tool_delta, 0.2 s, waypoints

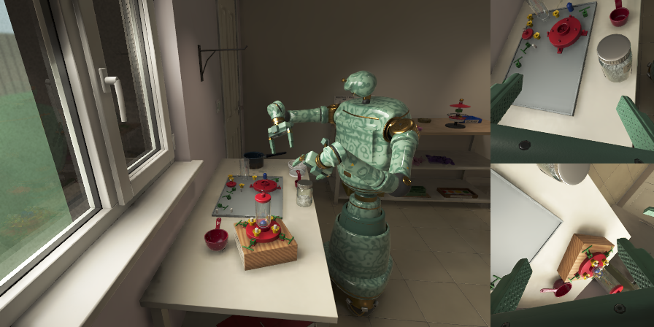R 168 440 1295, 10 82 -57, 73 -45 -52, 100. L 247 473 1089, -32 61 73, 85 52 -6, 110. Base. Camera 1525, -1 37 93, 100 4 0

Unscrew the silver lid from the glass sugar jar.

R524528529517519489500 L508499532511515471500 B500500500
